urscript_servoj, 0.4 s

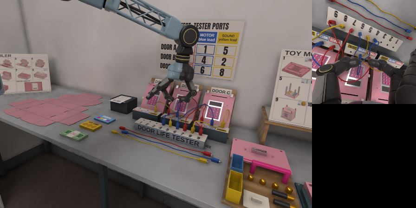R joints -72 76 -66 78 -105 -72 22, 679 511 150, -3 6 -100, -92 39 5, 20, tips 0 -23 158, 30 125 157, 0 21 160, -30 124 157. Torso joints 589. Base. Camera 375 -188 402, 27 90 -34, 96 -27 5
servoj([-1.2587, 1.3341, -1.1533, 1.3699, -1.8406, -1.2509, 0.3802])
rq_move(221)
set_thumb([0.000, -0.023, 0.158])
set_index([0.030, 0.125, 0.157])
set_middle([0.000, 0.021, 0.160])
set_ring([-0.030, 0.124, 0.157])
set_torso([0.589])
set_base([0.000, 0.000, 0.0000])

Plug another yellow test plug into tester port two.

servoj([-1.3138, 1.3598, -1.1768, 1.3732, -1.8965, -1.3494, 0.7425])
set_thumb([0.000, -0.024, 0.157])
set_middle([0.000, 0.020, 0.160])
set_ring([-0.030, 0.124, 0.158])
